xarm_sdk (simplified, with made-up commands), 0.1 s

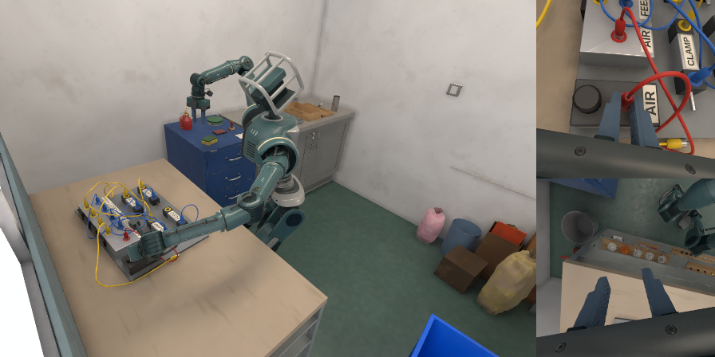R 357 -262 263, 3 1 -100, -85 53 -2, 40. L 551 456 69, 32 -61 -73, -90 -44 -2, 13. Base. Camera 340 1208 817, -22 -82 -52, -97 21 8
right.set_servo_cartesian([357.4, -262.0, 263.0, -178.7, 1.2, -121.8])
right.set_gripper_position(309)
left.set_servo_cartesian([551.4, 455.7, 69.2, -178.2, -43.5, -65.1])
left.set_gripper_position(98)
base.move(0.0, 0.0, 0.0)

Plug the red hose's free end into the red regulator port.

right.set_servo_cartesian([360.3, -259.7, 263.1, -178.8, 0.9, -121.8])
left.set_servo_cartesian([550.1, 457.0, 64.6, -179.6, -41.0, -64.3])
left.set_gripper_position(0)
base.move(-0.1, 0.2, 0.0)
